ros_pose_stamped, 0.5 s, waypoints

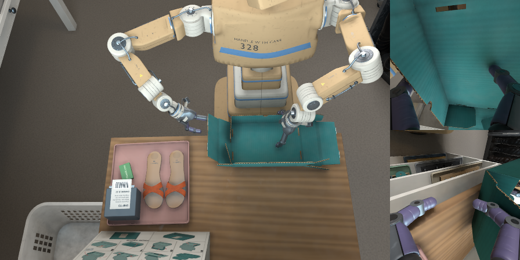R 368 -251 754, 18 66 -73, 1 74 67, 57, tips 0 -38 137, 0 36 137. L 385 43 768, -18 -26 -95, 98 -7 -17, 110, tips 0 65 145, 0 -61 147. Base. Camera 1022 -125 2155, -42 -11 -90, -2 99 -11
right_pose: {position: {x: 0.3678, y: -0.2512, z: 0.7539}, orientation: {x: 0.035, y: 0.929, z: 0.359, w: 0.082}}
right_gripper: {position: 0.0571}
right_thumb: {thumb_x: 0.0000, thumb_y: -0.0377, thumb_z: 0.1371}
right_index: {index_x: 0.0000, index_y: 0.0360, index_z: 0.1374}
left_pose: {position: {x: 0.3855, y: 0.0431, z: 0.7678}, orientation: {x: 0.714, y: 0.682, z: -0.155, w: 0.032}}
left_gripper: {position: 0.1095}
left_thumb: {thumb_x: 0.0000, thumb_y: 0.0653, thumb_z: 0.1445}
left_index: {index_x: 0.0000, index_y: -0.0608, index_z: 0.1466}
base: {forward: 0.0000, left: 0.0000, turn_left: 0.000}

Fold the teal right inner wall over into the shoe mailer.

right_pose: {position: {x: 0.4167, y: -0.2001, z: 0.8039}, orientation: {x: 0.031, y: 0.948, z: 0.299, w: 0.100}}
right_gripper: {position: 0.0581}
right_thumb: {thumb_x: 0.0000, thumb_y: -0.0369, thumb_z: 0.1369}
right_index: {index_x: 0.0000, index_y: 0.0380, index_z: 0.1374}
left_pose: {position: {x: 0.3818, y: 0.0435, z: 0.7618}, orientation: {x: 0.710, y: 0.685, z: -0.164, w: 0.017}}
left_gripper: {position: 0.0945}
left_thumb: {thumb_x: 0.0000, thumb_y: 0.0587, thumb_z: 0.1462}
left_index: {index_x: 0.0000, index_y: -0.0588, index_z: 0.1471}
base: {forward: 0.0000, left: -0.0001, turn_left: 0.000}
